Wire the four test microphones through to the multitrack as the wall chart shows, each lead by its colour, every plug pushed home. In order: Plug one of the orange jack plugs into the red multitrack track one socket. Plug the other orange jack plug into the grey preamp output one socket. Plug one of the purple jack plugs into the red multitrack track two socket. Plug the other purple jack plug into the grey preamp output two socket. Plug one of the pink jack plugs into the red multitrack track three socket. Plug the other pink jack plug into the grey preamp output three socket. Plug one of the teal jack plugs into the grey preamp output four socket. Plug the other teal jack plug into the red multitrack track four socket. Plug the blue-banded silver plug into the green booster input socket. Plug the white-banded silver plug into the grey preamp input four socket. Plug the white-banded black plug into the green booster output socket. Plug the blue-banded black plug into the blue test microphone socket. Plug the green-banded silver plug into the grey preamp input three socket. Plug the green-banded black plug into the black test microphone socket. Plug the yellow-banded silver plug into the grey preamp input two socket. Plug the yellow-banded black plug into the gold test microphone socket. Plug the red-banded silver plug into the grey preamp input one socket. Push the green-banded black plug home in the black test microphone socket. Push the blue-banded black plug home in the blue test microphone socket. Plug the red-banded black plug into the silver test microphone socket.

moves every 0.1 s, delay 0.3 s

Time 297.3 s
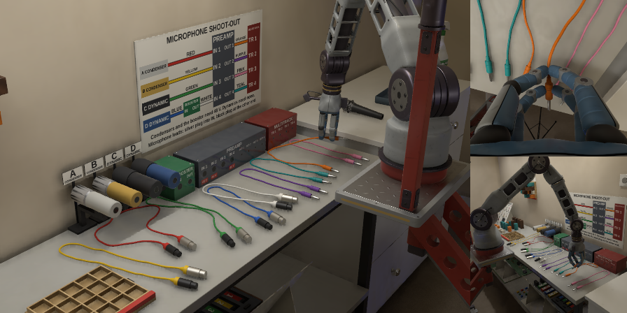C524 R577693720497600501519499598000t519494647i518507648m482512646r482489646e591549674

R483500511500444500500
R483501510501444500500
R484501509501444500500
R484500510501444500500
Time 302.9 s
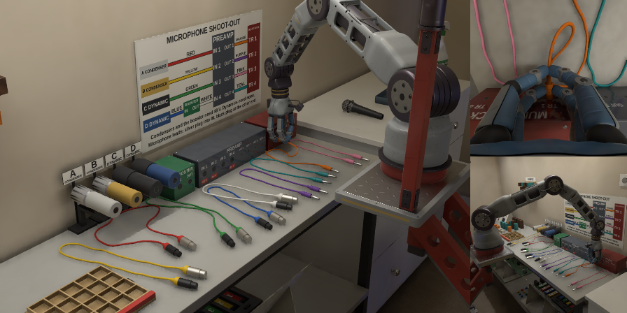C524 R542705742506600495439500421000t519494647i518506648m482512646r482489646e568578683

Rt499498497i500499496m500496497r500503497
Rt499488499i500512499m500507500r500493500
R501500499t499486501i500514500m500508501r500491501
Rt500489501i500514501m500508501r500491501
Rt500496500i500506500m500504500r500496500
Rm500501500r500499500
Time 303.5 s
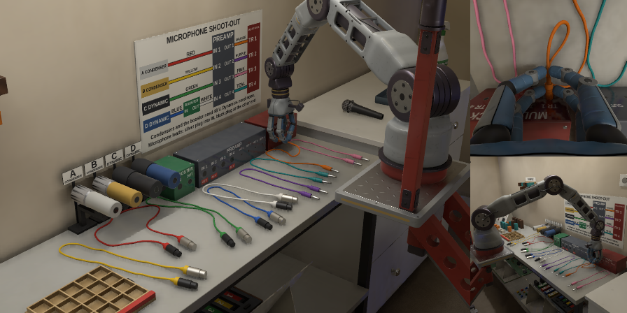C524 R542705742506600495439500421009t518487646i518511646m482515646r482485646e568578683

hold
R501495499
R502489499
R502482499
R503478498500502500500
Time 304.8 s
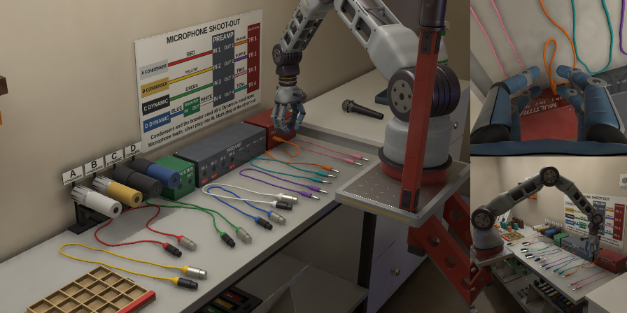C524 R548693737503600494409500458025t518480646i518520646m482520647r482480646e575563679

R518500482501557499500
R519499482501557499500
R518500482501557499500
R518500482501556498500
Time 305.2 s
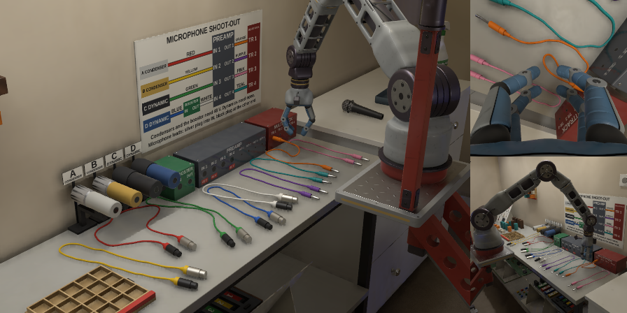C524 R555693730498600495404500527025t518480646i518520646m482520647r482480646e579558677

R518500482500556498500
R518499482500557498500
R518500482500557498500
R516500483500554498500
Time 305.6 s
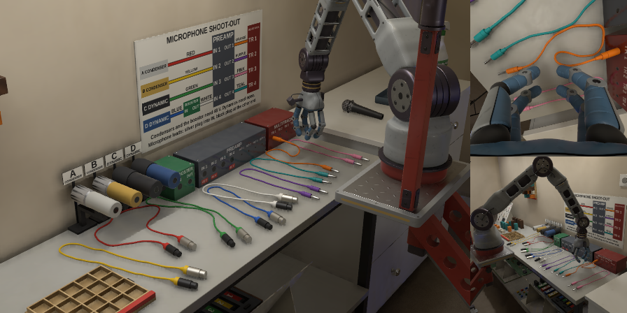C524 R563693722498600499463500593025t518480646i518520646m482520647r482480646e583551673

R514503485500547499500
R512505488500538499500
R508509493500525499500
R504511496499513499500
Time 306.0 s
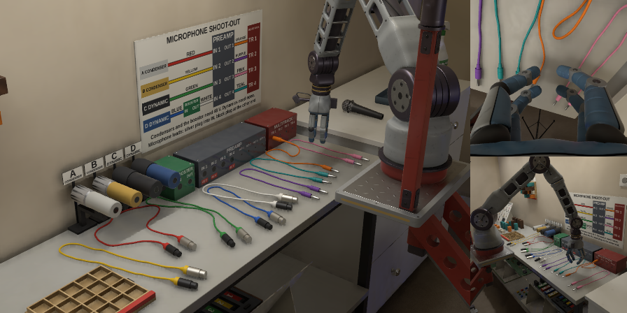C524 R571693715499600500541500591025t518480646i518520646m482520647r482480646e586548671

R501510499
R501507500500501500500
hold
hold
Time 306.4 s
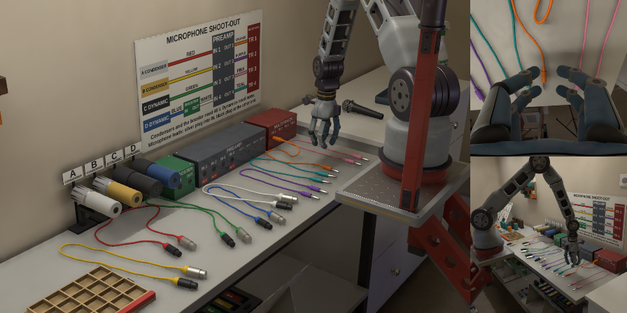C524 R574697712500600500567500574025t518480646i518520646m482520647r482480646e586549673

hold
hold
R499507497501500501500t500501500i500499500m500498500r500501500
R499516494m500499500
R500526492502501501500t500505499i500493498m500493498r500507498
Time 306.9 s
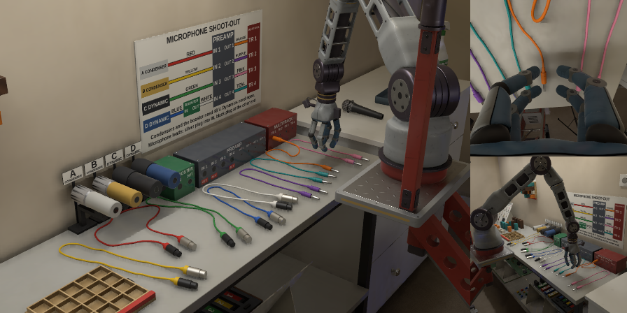C524 R574698712500600500567500574025t518480646i518520646m482520647r482480646e586550674

R500530491502501501500t500501500i500500501m500499500r500501500
R500529494502501501500i500501500
R500525497t500506498i500492497m500491497r500509497
R500516499t500500501i500499500m500500501r500500501
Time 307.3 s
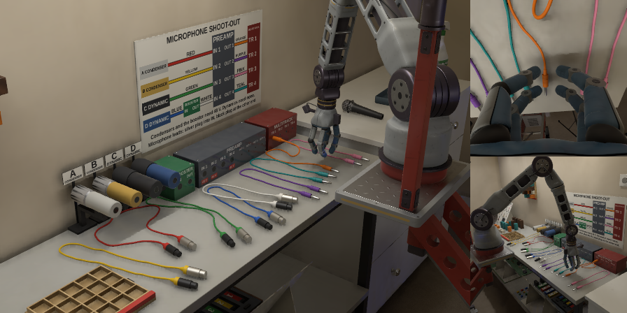C524 R573704710499600502568500574021t518482646i518518646m482518646r482482646e585554676

R500508500t500502499i500496499m500496499r500504499
R500503500t500503499i500496499m500495498r500505498
Rt500499500i500502501m500503501r500497501
Rm500504502r500496502
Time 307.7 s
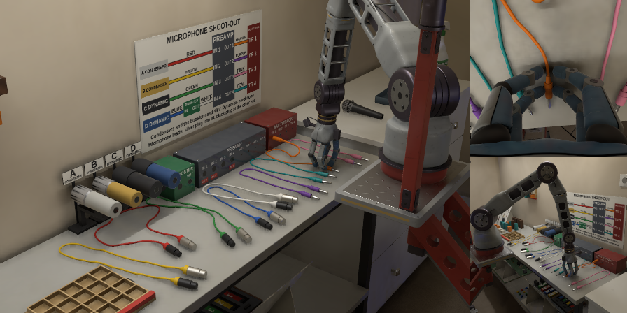C524 R573714708498600503568499573014t518485646i518514645m482514645r482486645e583561681

Rt500497502i500504502m500505503r500495503
Rt500500501i500501501m500505502
Rt500504501i500496501m500504502r500496502
Rt500505500m500503501
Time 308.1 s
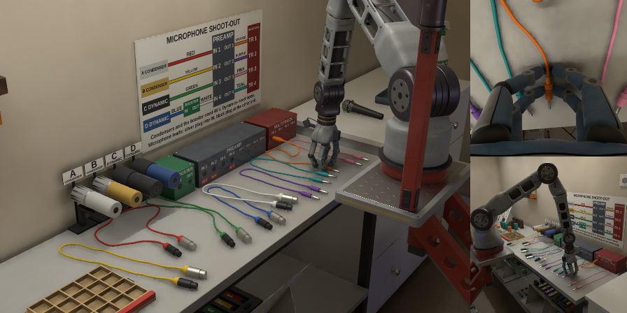C524 R573714709498600503568499573014t518485646i518515646m482513645r482486645e583562681

Rt500505500i500495500r500496501
R500503500t500506500i500494500
Rt500505500i500494500
Rt500505500i500494500
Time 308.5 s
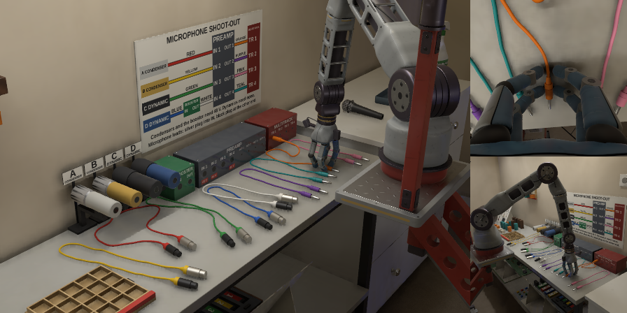C524 R573714708498600503568499573011t518487647i518514647m482515646r482486646e583561681

Rt500506500i500494500
Ri500493500
Rt500507499i500492499
Rt500507497i500491496m500495499r500505499
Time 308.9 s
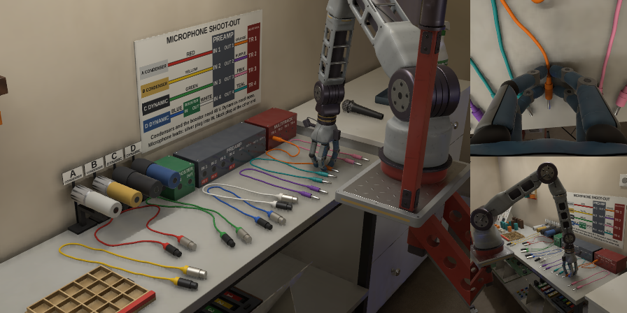C524 R573714709498600503568499573002t518492647i518509647m482515646r482484646e583561681

Rt500514493i500481490m500484494r500516494
Rt500521489i500472484m500475489r500525490
Rt500522488i500469482m500476488r500523489
hold
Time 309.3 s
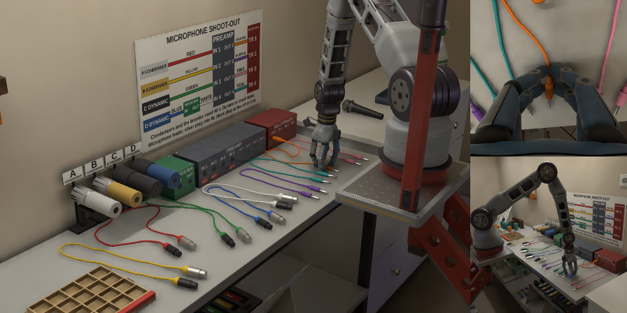C524 R573714709498600504568499573000t518493649i518509649m482516646r482483646e583561681

hold
R500497500m500478489
R500490500500500499500
R500479500t500519490i500473485m500479490r500519491
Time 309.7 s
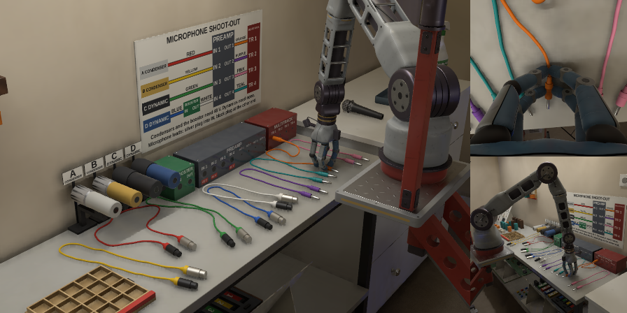C524 R573714709498600504568499573000t518495647i518507647m482512645r482489645e583561681

R499470500500498500500t500515493i500479490m500485494r500513495
R496465500500493500500t500510496i500486494m500492497r500507498
R493466498499485500500t500508497i500488495m500495498r500504499
R486471497499473500500t500509496m500494498
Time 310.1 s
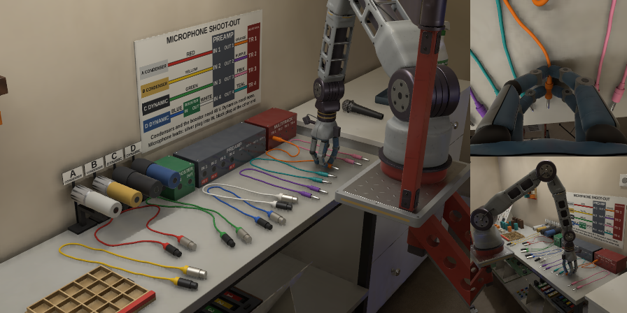C524 R573710708499600503568498573000t518495647i518507647m482511645r482489645e583558679

R480477496499461500500
R474487495500452500500
R472495494500447500500
R471500494499444499500
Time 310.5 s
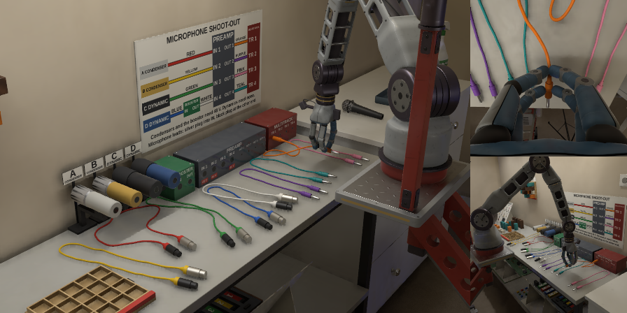C524 R569695708498600503544499590000t518494648i518508648m482512646r482487646e583546669

R471500494499444499500
R471500494499444500500
R472500493500444500500
R472501493500444500500
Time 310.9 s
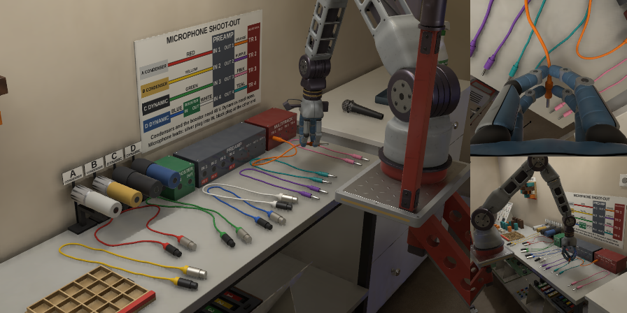C524 R559693705498600501479499598000t518494648i518507648m482512646r482487646e578546667

R471500494500444500500
R471500494500444500500r500503499
R471500493500445500500t500510496i500486494m500497499r500504499
R471500493500445501500t500511495i500485493m500495498r500505498
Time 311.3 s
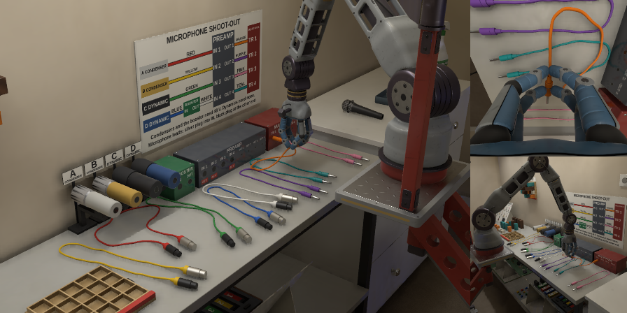C524 R547693702499600499415500552000t518494648i518507648m482509645r482490645e571547664

R472501494500446501500t500510496i500487494m500497499r500502499
R476503495501451500500m500498499
R479507496501459500500
R484512498500472501500
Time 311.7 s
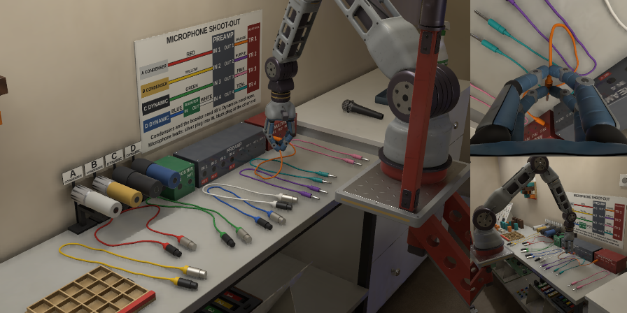C524 R533693699500600499406499465000t518494648i518507648m482507644r482492644e562550660

R488518501500484501500
R493521503
R495521503500498500500
R497517503
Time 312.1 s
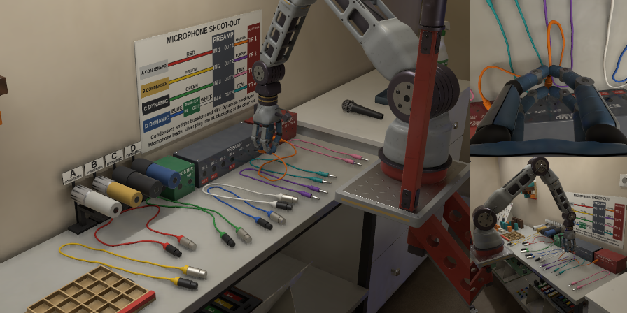C524 R525697698500600500436500424000t518494648i518508648m482506644r482492644e556554661

R497512501
R498505501
hold
hold
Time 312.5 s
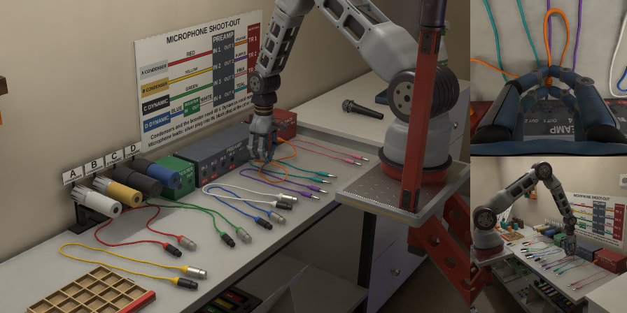C524 R523704699500600500438500421000t518494648i518508648m482506644r482492644e554560663

R500499500504497506500
R499498501508494512500
R498497502509493513500
R498498503508494510500
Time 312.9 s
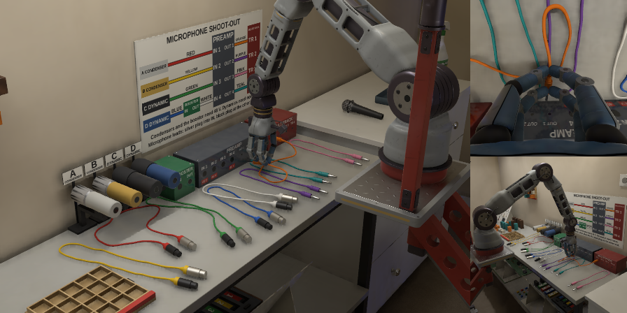C524 R523705699500600500438500421000t518494648i518508648m482506644r482492644e553561664

R498499504506496507500
R496499505504498505500
R493499507502499503500
R492499507
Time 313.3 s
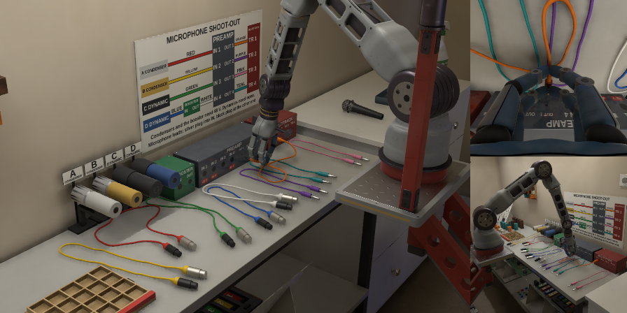C524 R521704700483598510445499416000t518494648i518507648m482506644r482492644e556557663

R492500506
R493500504
R496500502
hold
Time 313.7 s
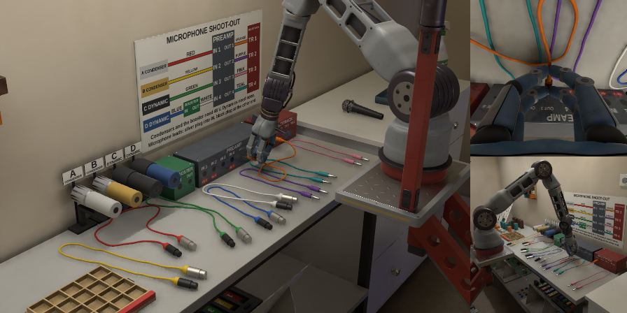C524 R519704703479597513447500415000t518494648i518507648m482506644r482492644e557558664

hold
R497500503
R495500504
R493499506
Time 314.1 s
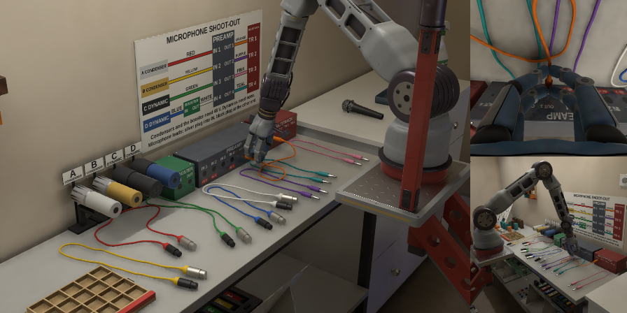C524 R518704704479597513447500415000t519494648i518507648m482507644r482492644e556558664

R490499508
R490500509
R489499509
R489499509
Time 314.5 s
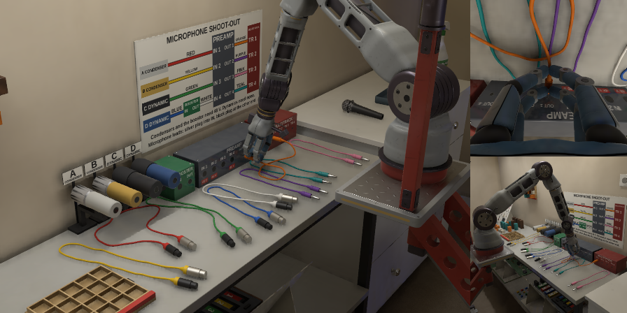C524 R516704705479597513447500415000t519494648i518507648m482507644r482492644e556559664

R489499509
hold
Ri500487495
hold
